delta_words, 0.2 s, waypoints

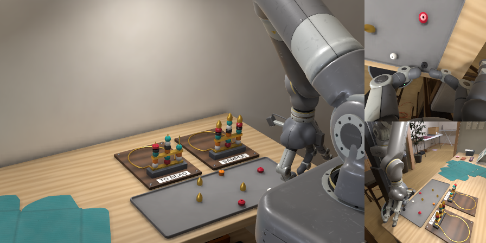R 330 744 1275, 4 100 4, 70 -5 71, 17, tips 0 -21 158, 30 124 157, 0 19 160, -30 122 159. Camera 782, 1 42 91, 100 -3 0

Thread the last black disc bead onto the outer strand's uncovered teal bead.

R down 8 away 1 tipaway 0 close 1t500500500m500500500r500504496
